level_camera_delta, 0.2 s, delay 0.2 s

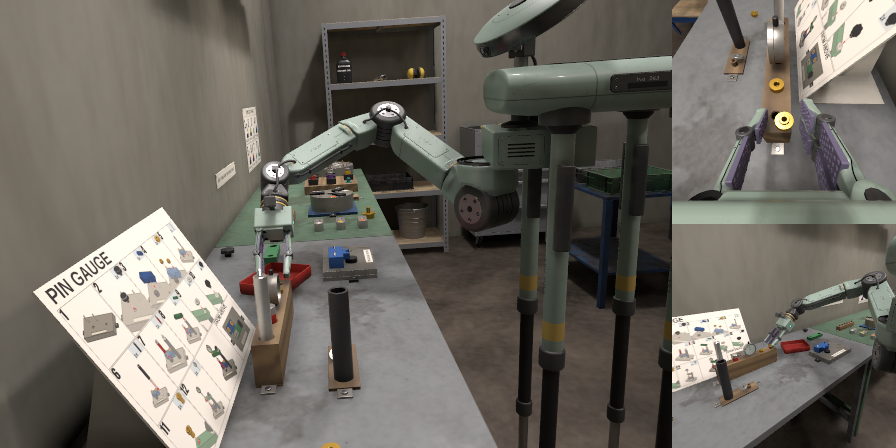R -154 346 1009, 2 64 -76, -100 0 -2, 41. Base. Camera 446, -2 25 97, 100 7 0

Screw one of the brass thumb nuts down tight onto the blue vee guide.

R500500500492500500500 B500500500
